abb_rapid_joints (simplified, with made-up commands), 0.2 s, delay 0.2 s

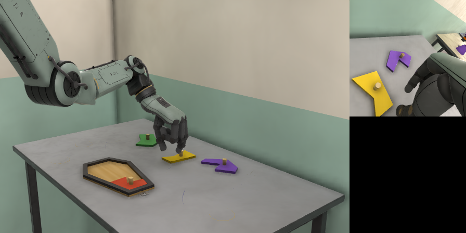R joints -13 29 63 -38 -93 90, 682 9 60, 0 -1 -100, 19 -98 1, 17, tips 20 31 149, 20 81 150, 8 53 89, -14 48 79. Torso joints 619. Camera -254 -688 483, 78 57 -27, 59 -81 0
MoveAbsJ [-12.9,29.1,63.5,-37.6,-93.2,90.2], v10, fine, tool0;
g_MoveTo 16.7;
Set_thumb [19.7,31.1,148.5];
Set_index [20.4,81.3,150.2];
Set_middle [7.9,52.5,89.2];
Set_ring [-13.5,48.2,79.3];
Set_torso [619.3];

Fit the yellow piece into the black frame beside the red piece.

MoveAbsJ [-12.1,40.5,41.7,-37.8,-83.1,93.5], v500, fine, tool0;
g_MoveTo 16.4;
Set_index [20.1,80.9,149.4];
Set_middle [7.8,52.7,89.4];
